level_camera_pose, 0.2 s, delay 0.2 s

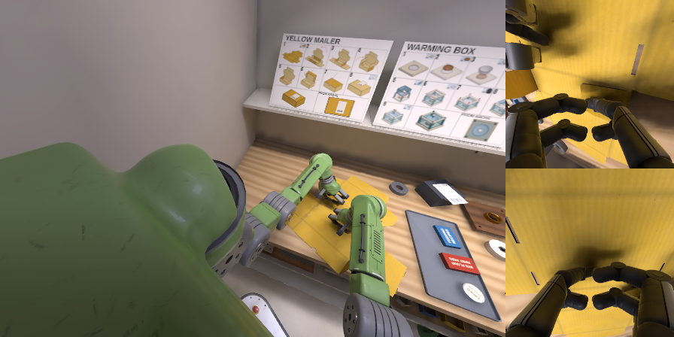R 398 722 333, 11 97 20, -65 -8 75, 0, tips 0 1 146, 18 11 108, -18 11 108, -18 -11 108. L 405 714 454, 47 85 -22, -54 48 70, 0, tips 0 -2 146, 18 -11 108, -18 -11 108, -18 11 108. Base. Head 54 46. Camera 740, 0 72 69, 100 0 0
R599680333511597520435492575000t500500500i500500500m500500500r500500500 L601678364547585478446548570000t500500500i500500500m500500500r500500500 B500500500 E500500

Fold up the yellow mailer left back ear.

R599685332510598518434493575009t506485507i500501501 L596672369547585478446548570000t500502501r500500501
